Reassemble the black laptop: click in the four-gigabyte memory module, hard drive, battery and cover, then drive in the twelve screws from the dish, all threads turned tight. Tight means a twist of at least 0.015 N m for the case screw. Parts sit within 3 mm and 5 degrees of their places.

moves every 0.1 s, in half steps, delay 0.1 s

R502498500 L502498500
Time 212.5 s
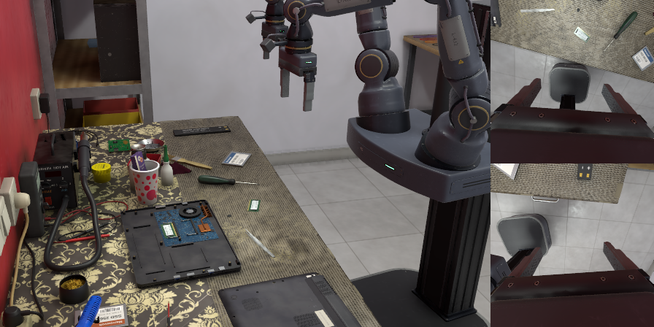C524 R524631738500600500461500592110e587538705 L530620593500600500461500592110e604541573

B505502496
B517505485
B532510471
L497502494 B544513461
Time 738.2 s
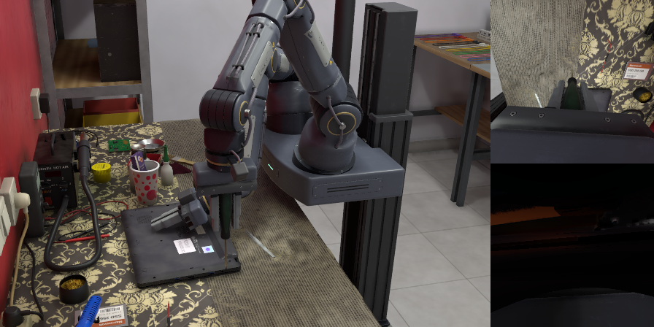C524 R443684552410541486515500401007e506593600 L489646485500600500403500477026e515548548

hold
hold
R500482502
R502466502500500498500
R505456503502500486500
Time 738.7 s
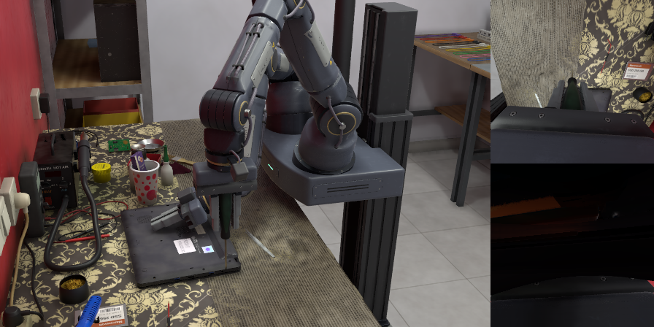C524 R443682552410541486515500401007e506590601 L489646485500600500403500477026e515548548

R507458503505500469500
R507478505508500450500
R511500504512500435500
R515506504512500427500
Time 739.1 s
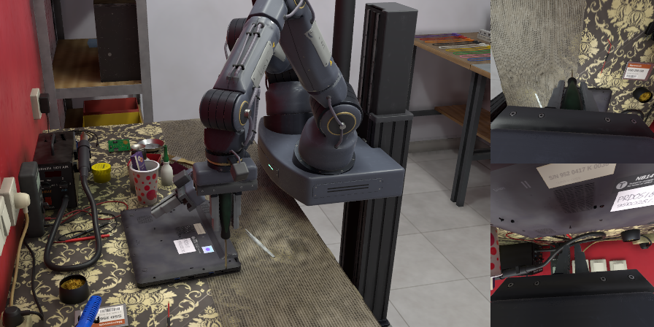C524 R444676552425565489515500401007e494578612 L489646485500600500403500477026e515548548

R519506503510500427500
R519504505510500425500
R521504505512500425500
R519502505510500436500
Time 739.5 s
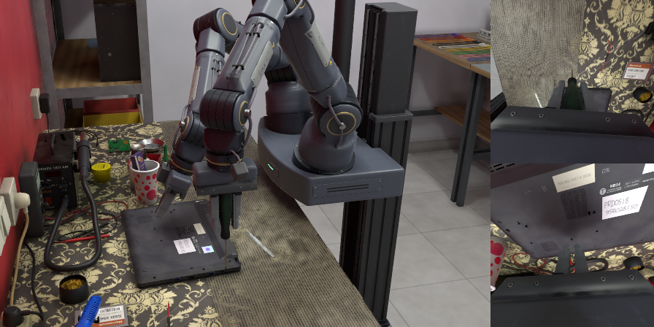C524 R447677552463593494515500401007e478581622 L489646485500600500403500477026e515548548

R517500505508500448500
R511498504503498471500
hold
R503500504500500500500
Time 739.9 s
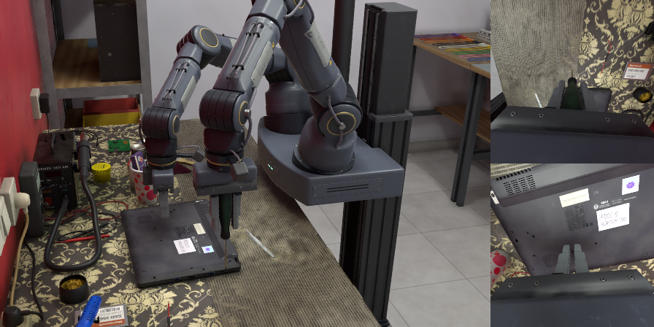C524 R450677553501600500516500401007e469592625 L489646485500600500403500477026e516548548

hold
R500496502 L497498509
R500482502 L483502531
R501468504 L465506557
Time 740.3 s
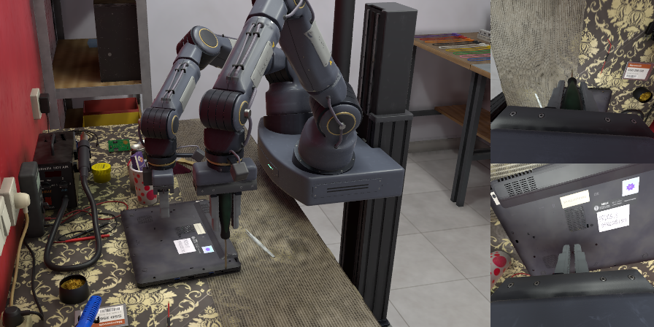C524 R450677553500600500516500401007e469591625 L488646486500600500403500477026e515548550

R507448515e497472519 L452508575
R513438532e493456534 L447510582
R524452559e489442555 L447512584
R536472581 L443512586
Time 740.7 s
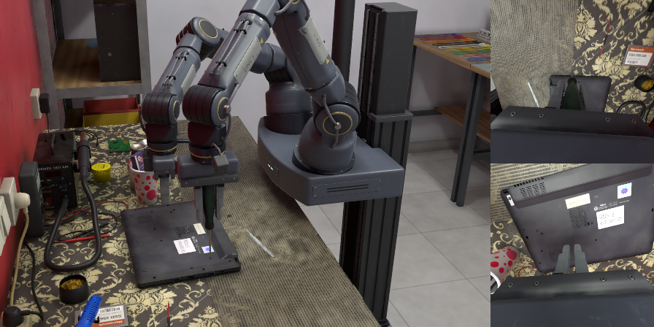C524 R452667556500600500516500401007e468585629 L479648500501600500403500477026e513546556

R540488595 L443512586
R540496595 L447510584
R540500597 L447512584
R543500598 L443512586
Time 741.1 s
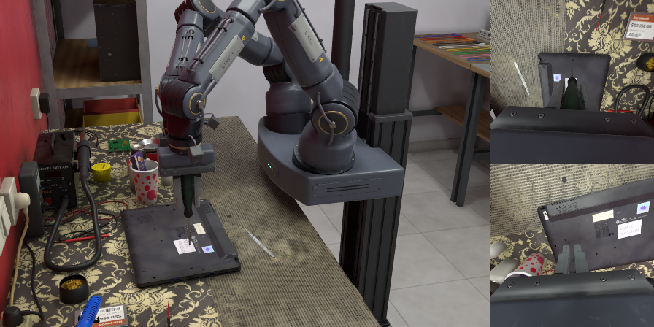C524 R461664576500600499516499401007e467569649 L466652520500600500403500477026e508547568

R542500596 L443512584
R540498597502500500500 L443512584500500502500e472516551
R540498597 L445512584
R540498595 L449510581
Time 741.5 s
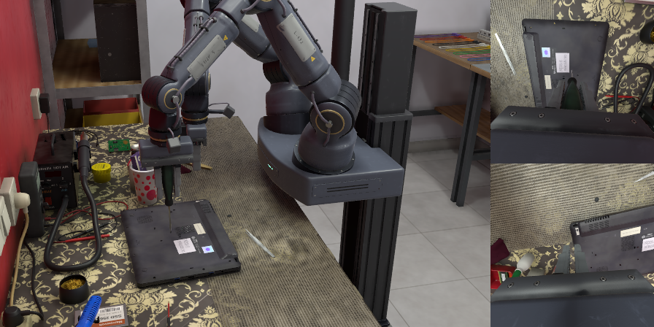C524 R469664597500600500516500401007e470560664 L453655538500600500403500477026e502550579

R542500592 L455508570
R541500590 L466508554
R535498577 L483504529
R526498561
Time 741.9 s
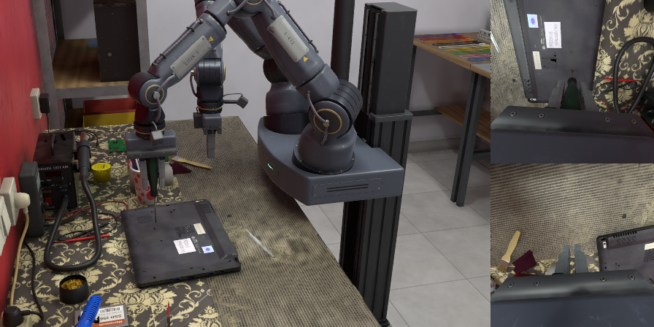C524 R478664617500600500516500401007e476553676 L444657551500600500403500477026e499553585

R516500534
R506500513
hold
hold
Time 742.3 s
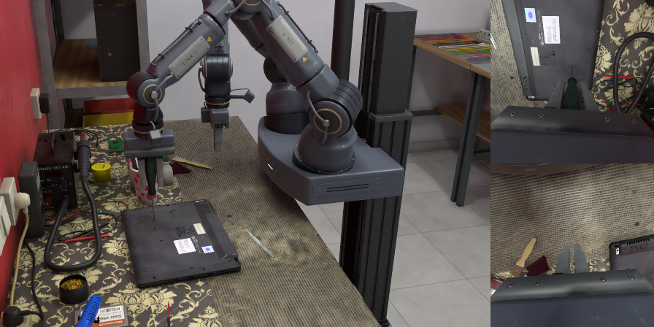C524 R480664623500600500516500401007e478551680 L444657552500600500403500477026e499553585

hold
hold
R502500498
L502498500
hold
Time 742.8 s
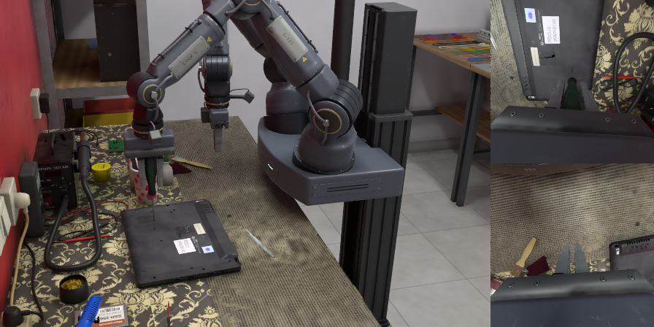C524 R480664623500600500516500401007e478551679 L444657552500600500403500477026e499553585

R502498500
L502498500
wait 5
L502506502
L502514502
L502514502
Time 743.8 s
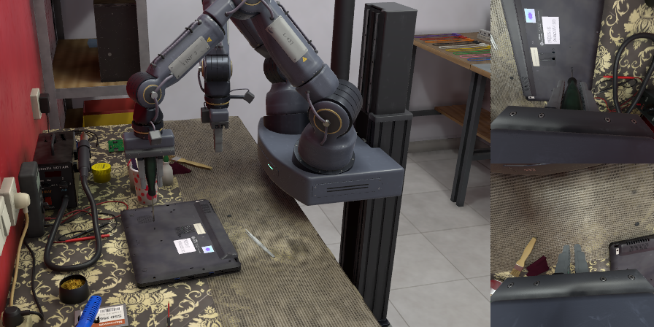C524 R480664623500600500516500401007e478551679 L444658552500600500403500477026e499553585

L500510500
L502506500
hold
L502500502
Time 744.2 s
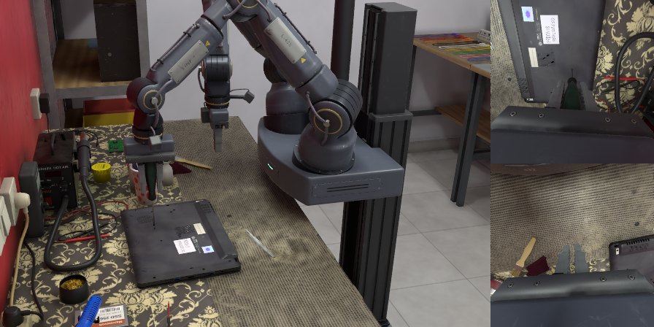C524 R480664623500600500516500401007e478551679 L444661552500600500403500477026e497554585

hold
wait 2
L502500500
L502502500
L502504502
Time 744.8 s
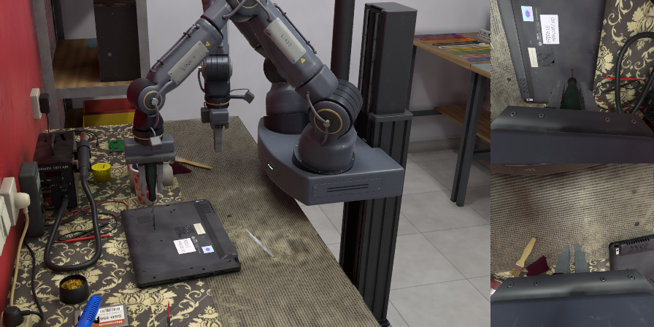C524 R480664623500600500516500401007e478551679 L444661552500600500403500477026e497554585

L502504502
hold
hold
L502488500
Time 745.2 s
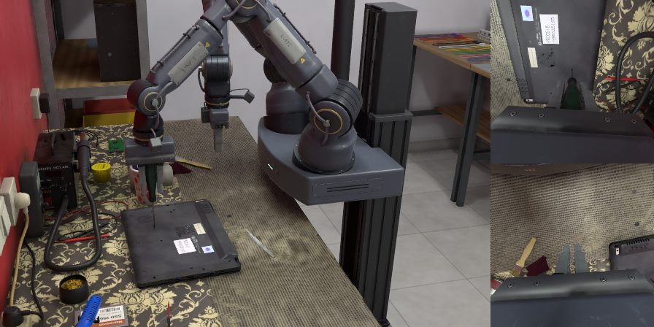C524 R480664623500600500516500401007e478551679 L444662552500600500403500477026e497555585

L503478495
L507480466
L511490431
L513496409
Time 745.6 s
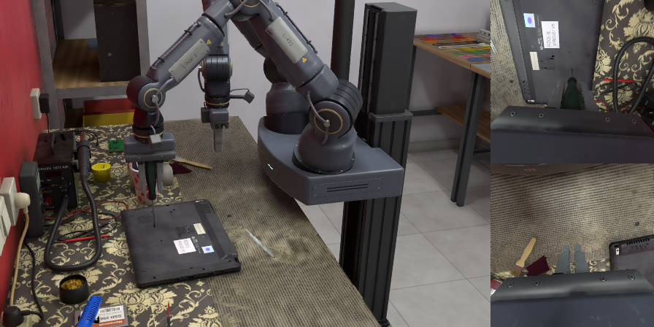C524 R480664623500600500516500401007e478551679 L445659547500600500403500477026e498554583

L516498398
L516496400
L516496400
L516496400
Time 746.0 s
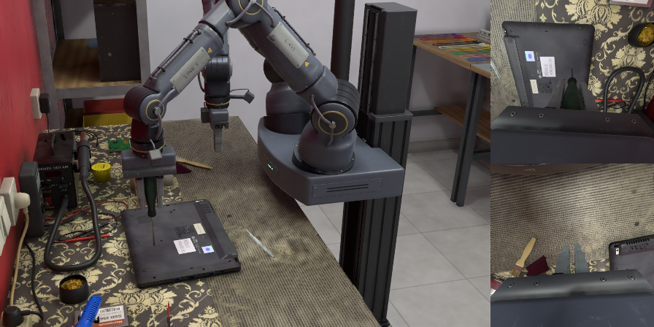C524 R480664623500600500516500401007e478551679 L448658525500600500403500477026e497555570

L516498402e487526447
L515498417
L509498434
L506496464
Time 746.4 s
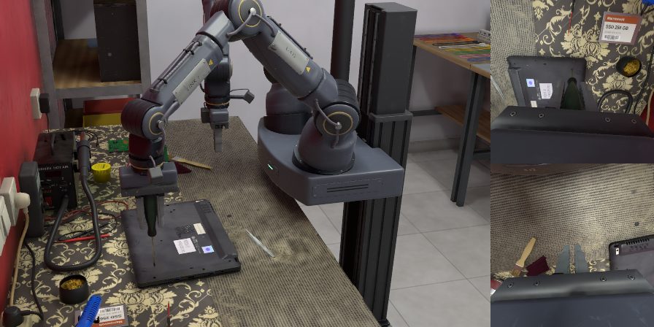C524 R480664623500600500516500401007e478551679 L451658504500600500403500477026e494561557

hold
hold
hold
hold
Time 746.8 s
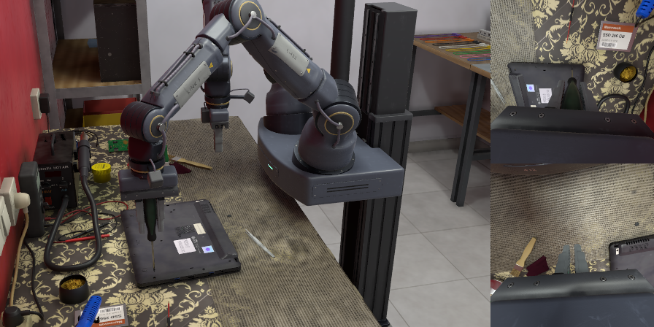C524 R480664623500600500516500401007e478551679 L451658502500600500403500477026e494561556

hold
L500498502
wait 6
L500506502
L500514502
L502516500
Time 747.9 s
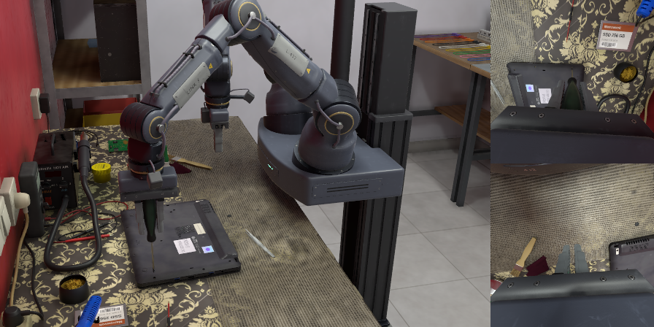C524 R480664623500600500516500401007e478551679 L450660503500600500403500477026e494562556

L502510500
L502506502
hold
hold
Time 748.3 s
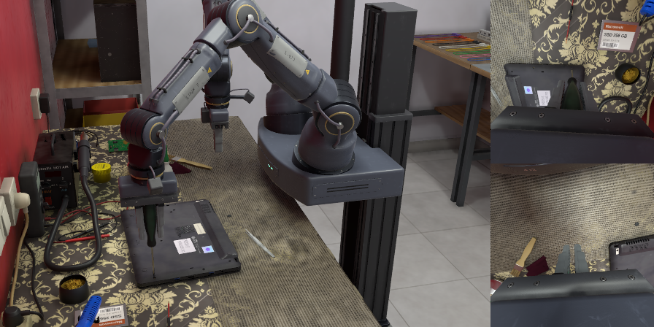C524 R480664623500600500516500401007e478551679 L451662503500600500403500477026e493563555

hold
L502500502
L502504502
hold
L500502502
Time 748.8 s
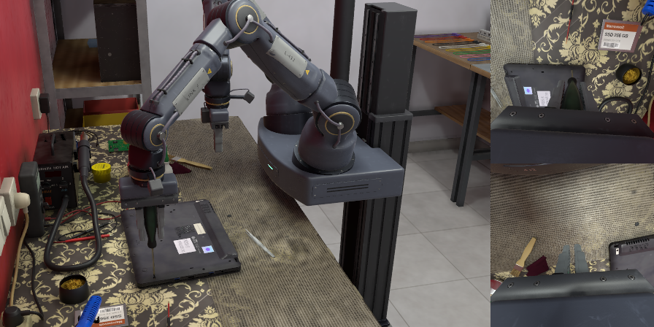C524 R480664623500600500516500401007e478551679 L451663503500600500403500477026e493563555

hold
L502500500
L502500500
hold
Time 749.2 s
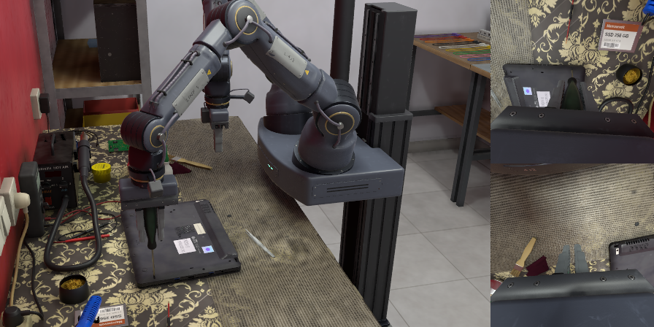C524 R480664623500600500516500401007e478551679 L451663502500600500403500477026e493563555

hold
L500500502
L500502502
hold
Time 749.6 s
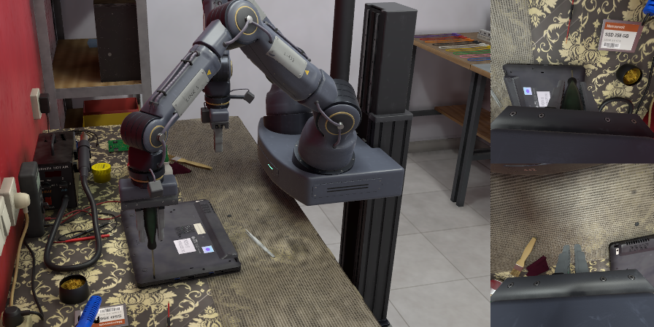C524 R480664623500600500516500401007e478551679 L451663503500600500403500477026e493564555

hold
L502480502
L502462502
L502466502
hold
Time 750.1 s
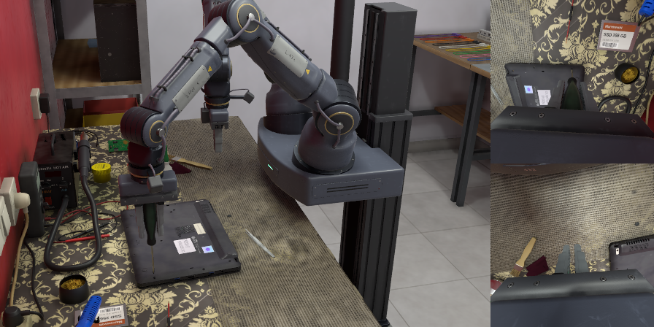C524 R480664623500600500516500401007e478551679 L451658503500600500403500477026e495561556

hold
hold
R483512470499508506505 L500484502
R464526439500514510500 L504466499
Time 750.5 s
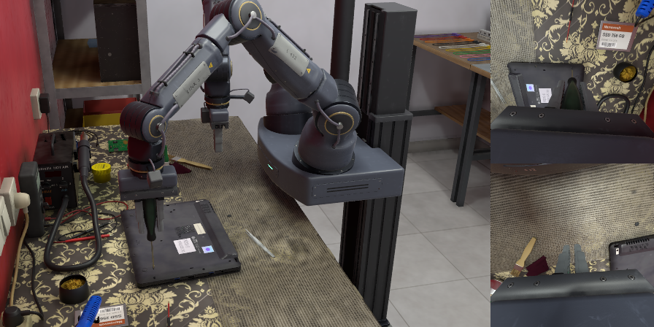C524 R479665620498600500513500401007e477552676 L451657503500600500403500477026e495561556

R454536420500516512500 L515450493
R449538413500518514500 L532444487
R446538410499520516500 L559454476
R447536411499520516500 L580476467
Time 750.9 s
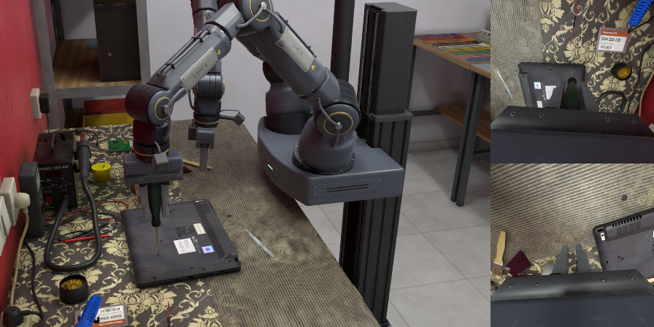C524 R468673602489599501500501400012e472560657 L457647499499600500403499477026e502555556

R447538411498520514500 L591490463
R449536413498518512500 L591498461
R455532424500512510503 L591498463
R466524441499506506500 L587498463e529488481
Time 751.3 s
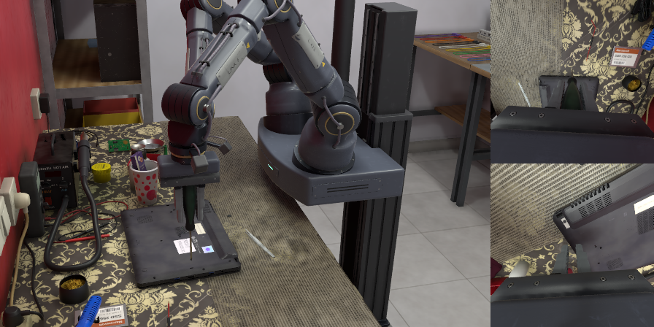C524 R457681583481598503487501401012e470571640 L477646491499600500403500477026e511550551

R481512469 L574496469
L559498478
R500498502498500500503 L535498488
R502498502498500500494
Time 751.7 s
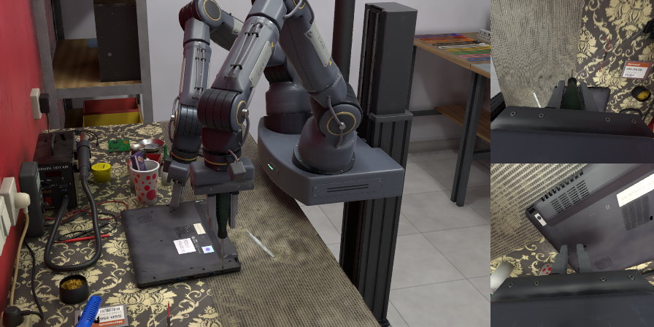C524 R454683579480598503486500401015e470574637 L489646485500600500403500476026e516548548

hold
hold
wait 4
R501498504
hold
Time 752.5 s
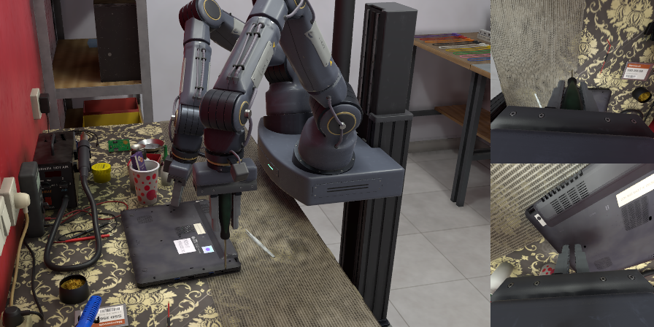C524 R454683579480598503486500401009e470574637 L489646485500600500403500477026e516548548

hold
hold
R492498489500502500500
R484498478
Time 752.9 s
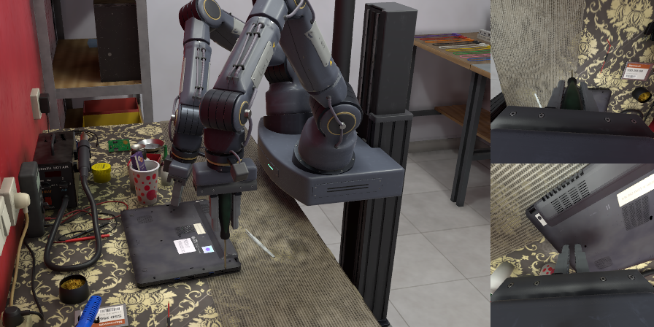C524 R453683578480598503486500401009e470574636 L489646485500600500403500477026e516548548

R482498475500502500500
R485500480500502502500
R492502487
R497506496
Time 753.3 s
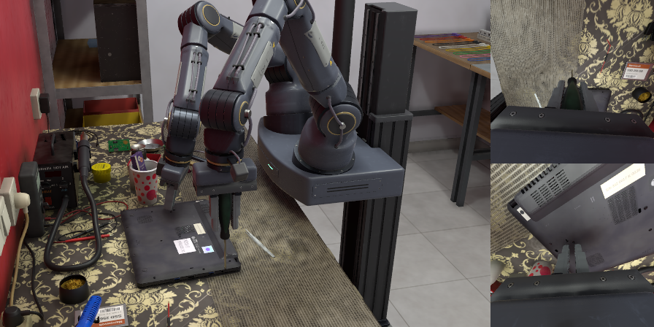C524 R450683574479598503484500401009e470578633 L489646485500600500403500477026e516548548

R500510502
R501512504
R500508502
R502504502
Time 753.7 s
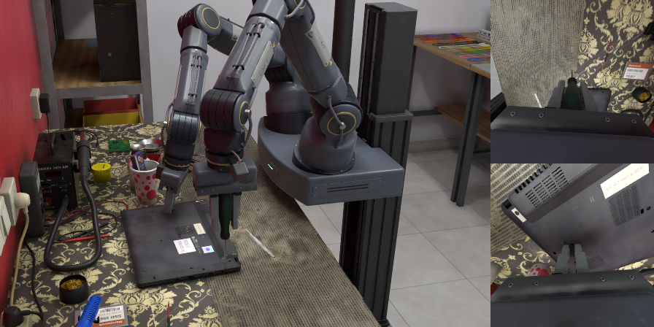C524 R450686574479598503485500401009e469579633 L489646485500600500403500477026e516548548

hold
R502500502
hold
hold
hold
R500498502
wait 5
R502496502
hold
